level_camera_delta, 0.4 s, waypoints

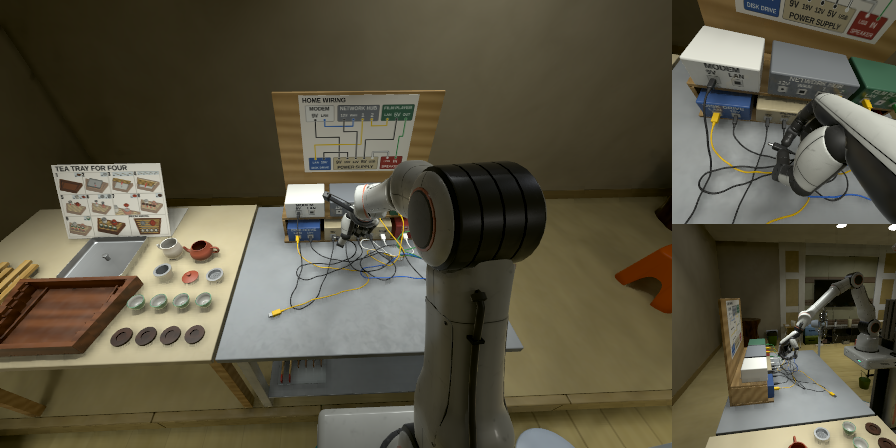R 21 666 651, -35 93 -8, 30 19 94, 0, tips 25 53 154, 26 81 157, 9 64 89, -15 61 80, -31 59 72. Base. Head -2 42. Camera 794, 0 67 74, 100 0 0

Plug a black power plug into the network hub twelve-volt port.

R498500508503529498500t501507498i501493497m500500500r500500500l501500500 B500500500
